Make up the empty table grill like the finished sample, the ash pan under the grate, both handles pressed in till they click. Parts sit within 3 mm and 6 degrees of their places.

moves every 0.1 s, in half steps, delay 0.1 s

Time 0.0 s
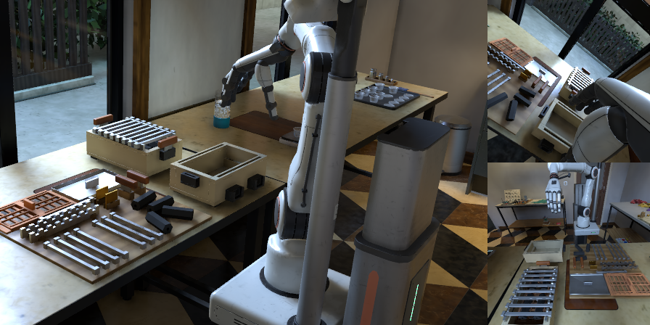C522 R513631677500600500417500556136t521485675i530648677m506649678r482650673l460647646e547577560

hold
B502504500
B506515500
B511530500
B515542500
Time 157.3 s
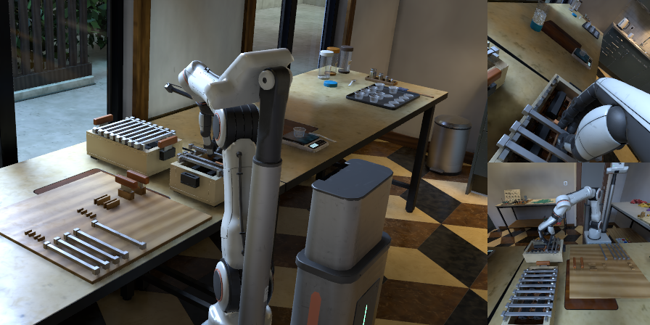C522 R490680719500600500558500581005t522552676i534578678m509579678r486561579l469559572e504616590

hold
hold
R500498497501502499500
R500500494504506496500
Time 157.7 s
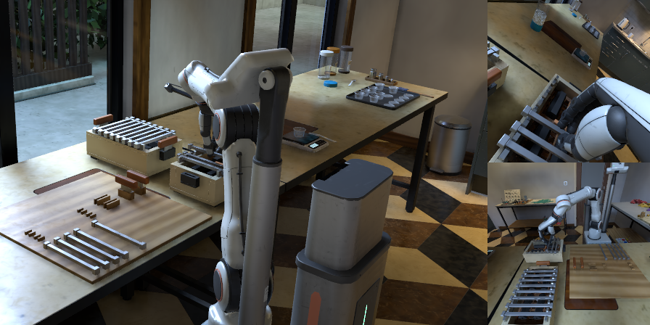C522 R490680719500600500558500581005t521552676i534578678m510579678r486561579l469559572e504616590

R500500494504506496500
R500500497
R500502497
R500506497
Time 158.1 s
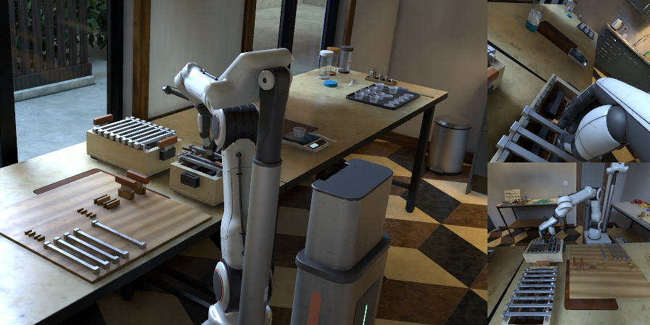C522 R490681719502600502561497579005t521552676i534578678m510579678r486561579l469559572e504616589

R500506497
R500506500
R500506500
R501508499
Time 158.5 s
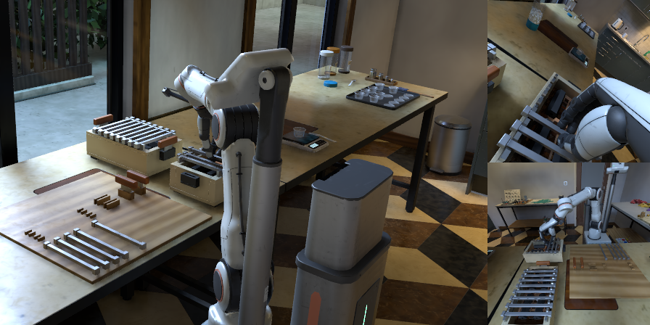C522 R490683719502600502561497580005t521552676i534578678m510579678r486561579l469559572e504616590

R500506497
R500506497
R500506497
hold
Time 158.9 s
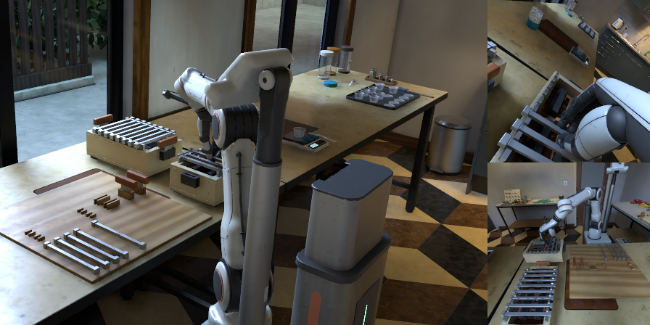C522 R490685719502600502561497580004t521553676i534578678m510579678r486561579l469559572e504616590

hold
R501500499t501512496i498494497m499493497
R503500500t500504499i499498499m500498499
R503500503t500499500i500501500m500501500
R503494503t500499500i500501500m500502500
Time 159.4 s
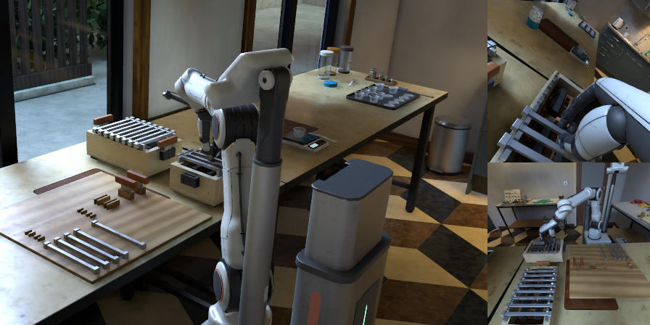C522 R490685719502600502561497580006t521552677i534579678m510580678r486561579l469559572e504616590

R504476501t500498500i500502500m500502500
R500458497t500498500i500503500m500503500
R492454485t500498499i500504500m500503500
R480468468t500499500i500504500m500503500r500499502l500500504
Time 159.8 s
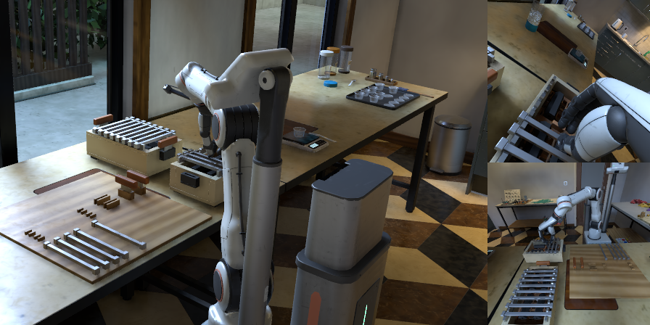C522 R490678718502600502561497580012t521549676i534582678m510583678r486561579l469559572e504616589

R465484446r500497509l500499505
R453494427r500498506l501497508
R446502414499498501500r500499504l501498505
R444508410r500498505l500500504
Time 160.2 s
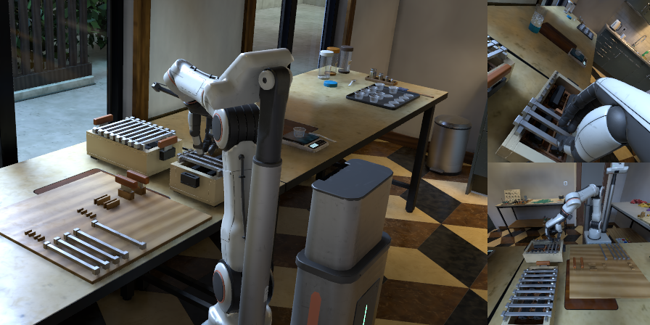C522 R480677704502600503560497580014t521549677i534584678m510585678r486558586l469557580e505613578

R443514409l500500502
R443516409m499500500r500498504l500500502
R444518410r500500503
R444518410496498502500l501499502
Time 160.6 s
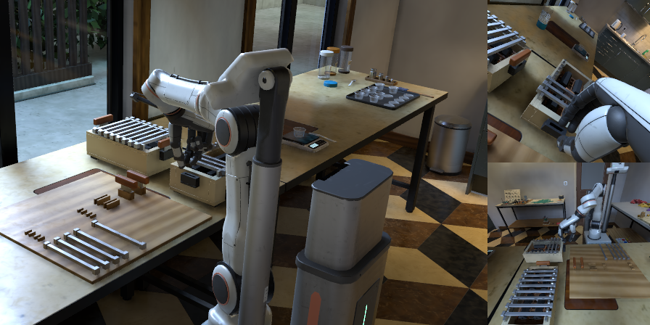C522 R468680685502600503560497580014t521549677i534584678m509585678r486556592l469557582e508611567

R443520409r500501502
R443522412
R443524412
R442526410l500500501
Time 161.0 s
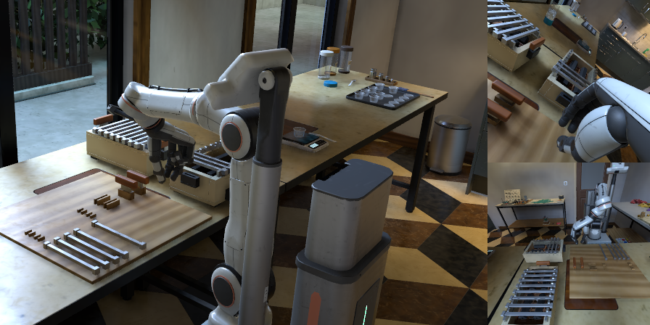C522 R455685665501600503559497580014t521549677i534584678m509585678r486557594l470556584e511610561

R444526413496498502500
R444528413
R444530413
R443532412
